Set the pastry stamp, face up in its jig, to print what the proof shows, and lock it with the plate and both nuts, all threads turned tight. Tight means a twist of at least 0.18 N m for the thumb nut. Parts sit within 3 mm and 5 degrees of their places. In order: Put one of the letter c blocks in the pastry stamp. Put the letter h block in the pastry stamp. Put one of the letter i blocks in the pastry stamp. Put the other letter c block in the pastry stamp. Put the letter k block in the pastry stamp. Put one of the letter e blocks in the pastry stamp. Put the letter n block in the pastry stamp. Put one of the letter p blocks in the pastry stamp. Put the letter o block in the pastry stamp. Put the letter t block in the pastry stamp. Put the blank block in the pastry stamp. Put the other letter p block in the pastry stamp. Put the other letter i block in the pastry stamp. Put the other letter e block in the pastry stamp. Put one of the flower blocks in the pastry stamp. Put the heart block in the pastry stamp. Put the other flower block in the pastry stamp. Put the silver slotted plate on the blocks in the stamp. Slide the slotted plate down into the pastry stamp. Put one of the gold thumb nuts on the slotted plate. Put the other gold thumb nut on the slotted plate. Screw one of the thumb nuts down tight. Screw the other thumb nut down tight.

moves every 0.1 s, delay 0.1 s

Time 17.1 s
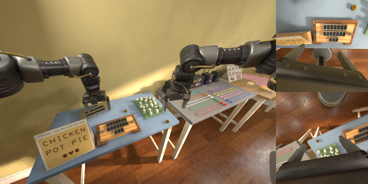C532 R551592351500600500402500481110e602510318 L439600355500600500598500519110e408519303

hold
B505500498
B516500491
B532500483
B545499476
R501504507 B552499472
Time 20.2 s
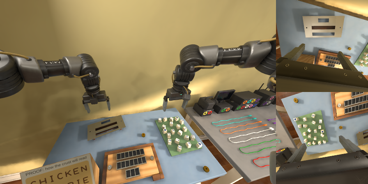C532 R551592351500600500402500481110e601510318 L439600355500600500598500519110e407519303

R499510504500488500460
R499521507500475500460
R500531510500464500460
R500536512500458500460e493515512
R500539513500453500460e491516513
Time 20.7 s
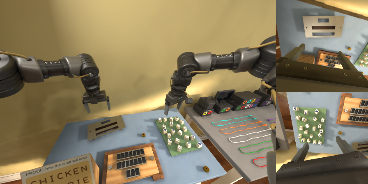C532 R551603354500600500421500439077e600515322 L439600355500600500598500519110e407519303

R500539513500453500460e492518513
R499538512501453500467e496527514
R499539512501453500500e497530514
R500538513500453501500e497531513
R500539513500452500500e494530513
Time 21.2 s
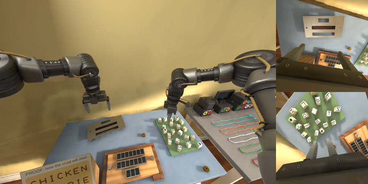C532 R551623361500600499493499400030e596528329 L439600355500600500598500519110e408519303

R500539513501453500500e495531511
R499538512501454500500
R499539512500453500500
R499537512500456500500e491526508
R500533509501467500500
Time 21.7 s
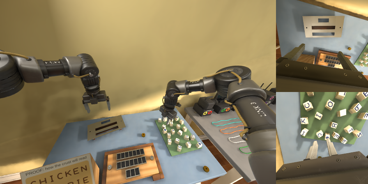C532 R550644368500600499569499427030e591543335 L439600355500600500598500519110e408519303

R501528505501480501500
R501516502501491500500
R500506500500497500500
hold
hold
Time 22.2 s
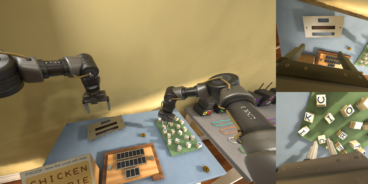C532 R550651369500600500581500441030e590548336 L439600355500600500598500519110e408519303

hold
hold
R500506500
R500512500
R500515500
R500513500
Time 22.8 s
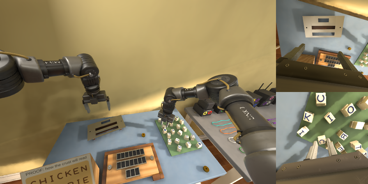C532 R550655369500600500581500441030e589551336 L439600355500600500598500519110e408519303

R500508499e501510500
hold
R501500500
hold
R500500500500500500470
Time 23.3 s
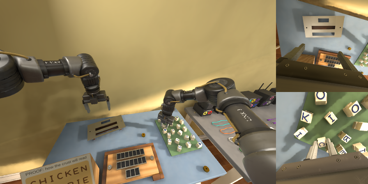C532 R551657369500600500581500441030e589553336 L439600355500600500598500519110e408519303

hold
hold
hold
R500497500
R500485500
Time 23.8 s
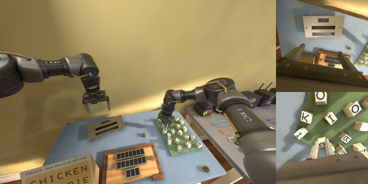C532 R551657369500600500581500441021e589553336 L439600355500600500598500519110e408519303

R499471499
R495463495500502500500
R488463488501505500500
R474476473501512499500
R460490459501518499500e484492504
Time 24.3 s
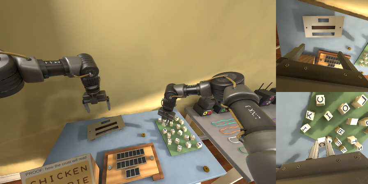C532 R547642366500600501578501437021e591544335 L439600355500600500598500519110e408519303

R452499451501522499500
R451499451501523499500
R451500450501523499500
R452501451501523499500
R451500450502523500500e445503506
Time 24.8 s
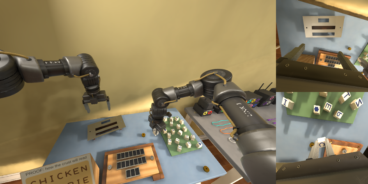C532 R523641341503600503548502413021e573545339 L439600355500600500598500519110e408519303

R453501453502522500500e440497502
R464506463501517500500e449495499
R477510476500512500500e465500498
R490508489
hold
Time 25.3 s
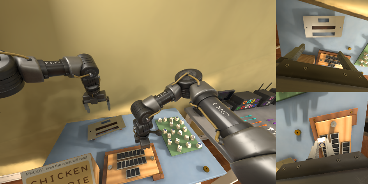C532 R506644323505600505520504402021e551545339 L439601355500600500598500519110e408519303

R501501500
hold
R500501500
R500509500
R501518501500501500500
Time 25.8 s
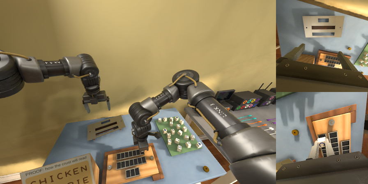C532 R505645322504600505520504402021e550547339 L439601355500600500598500519110e408519303

R501519501
R501513500
R500507499
R499504498499500501500
R500504499497500503500
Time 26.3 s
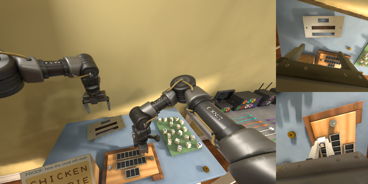C532 R505652322504600504519504402021e550552339 L439601355500600500598500519110e408519303

R501504501496500504500
R501503501497500503500
hold
R500500500
hold
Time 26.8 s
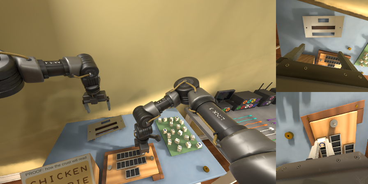C532 R505654322500600500519500402021e555554340 L439601355500600500598500519110e407519303

R500500500500500500510
hold
hold
hold
R499498500
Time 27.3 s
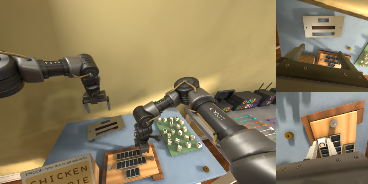C532 R505654323500600500519500402031e555554340 L439601355500600500598500519110e407519303

R499487499
R502475501
R515472510
R530479520e537479499
R543490529e547486497
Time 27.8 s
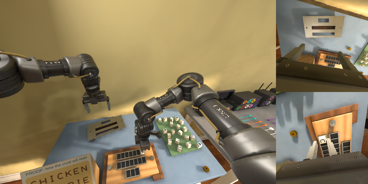C532 R509645325500600500519500402031e563546340 L439601355500600500598500519110e408519303

R551499534500499500500
R554504535
R553503536
R551503535
R552503535e540499487
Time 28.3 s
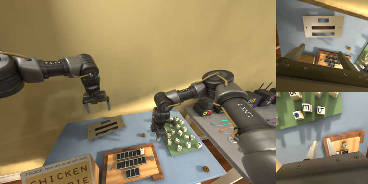C532 R535644343500600500520500402031e589545335 L439601355500600500598500519110e407519303

R553503535500499500500e534499487
R552503536e529501488
R552503536e527501488
R553503536501499499500e522505490
R552503536e520510491
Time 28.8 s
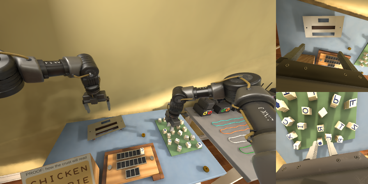C532 R562646361499600500521500402031e605546329 L439601355500600500598500519110e407519303

R552503536
R552504535
R548504533500499500500e502512500
R536509525e499514503
R521513514e496515503
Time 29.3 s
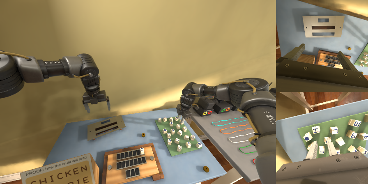C532 R588648379499600500523500403031e608552328 L439600355500600500598500519110e407519303

R509510506501500499500e498508502
hold
hold
hold
hold
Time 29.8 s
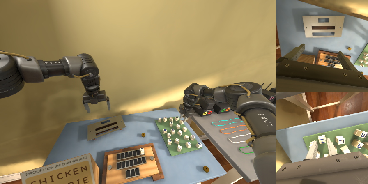C532 R592651382500600500523500403031e608554329 L439601355500600500598500519110e408519303

hold
R499506501
R499512500
R499516499
R499513500
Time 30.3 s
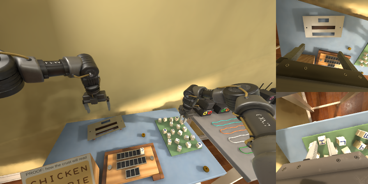C532 R592655382500600500523500403031e607557329 L439601355500600500598500519110e408519303

R500508500
hold
hold
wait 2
R500500500500500500469
hold
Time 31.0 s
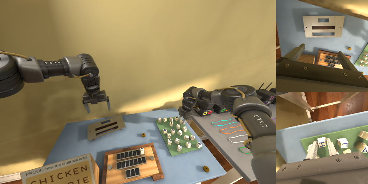C532 R592657382500600500523500403031e606558329 L439601355500600500598500519110e408519303

hold
hold
R499498500
R499486500
R499473500
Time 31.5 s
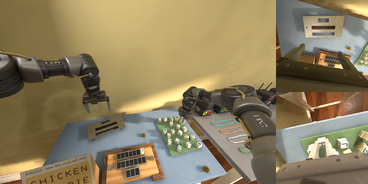C532 R591657382500600500523500403021e607557329 L439601355500600500598500519110e408519303

R497465498
R492465494
R476475483
R459488473e503487497
R449496467500500499500
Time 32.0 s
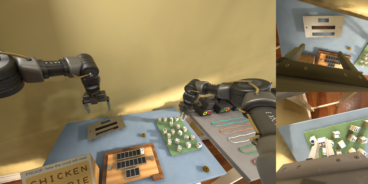C532 R584642377500600501523501403021e610548327 L439601355500600500598500519110e407519303

R447498466500501499500
R446500464
R445500464501501500500
R447500465e475499512
R446500466
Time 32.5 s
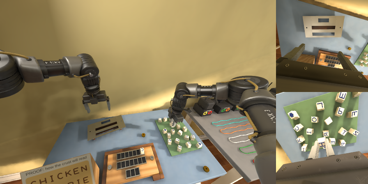C532 R557641359502600503521502402021e602547331 L439600355500600500598500519110e408519303

R446500465500500500500
R446500465500501499500
R446500465e451496515
R447500466e444488512
R447500465501500500500e441490509
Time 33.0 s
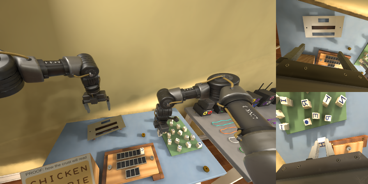C532 R529642341503600503520502402021e578546338 L439601355500600500598500519110e407519303

R448500465501501499500e441498506
R448499465e440502502
R451501468e442503498
R462506475500500500500
R476510484
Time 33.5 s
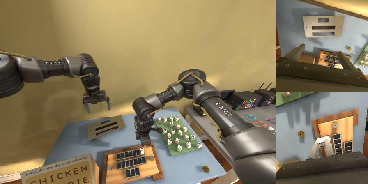C532 R503642324504600504520503402021e549546339 L439600355500600500598500519110e408519303

R490508493
hold
hold
hold
R500509500501500500500
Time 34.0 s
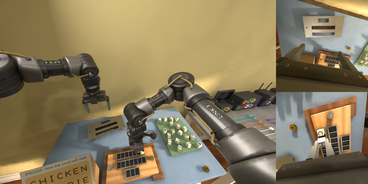C532 R499644321504600504520503402021e546548338 L439600355500600500598500519110e407519303

R500518500
R500519500
R500513501500500500500
R500507500
R499504498499500501500
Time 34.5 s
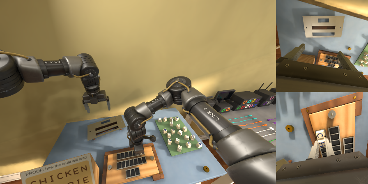C532 R499651321504600505520504402021e545554339 L439600355500600500598500519110e408519303

R499504499497500503500
R501505501496500504500
R501503502497500503500
hold
hold
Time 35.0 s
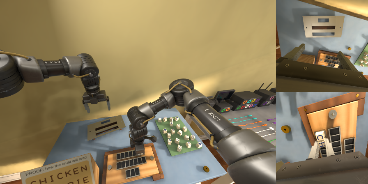C532 R499653321500600500520500402021e549556339 L439600355500600500598500519110e407519303

hold
R500500500500500500510
hold
hold
hold
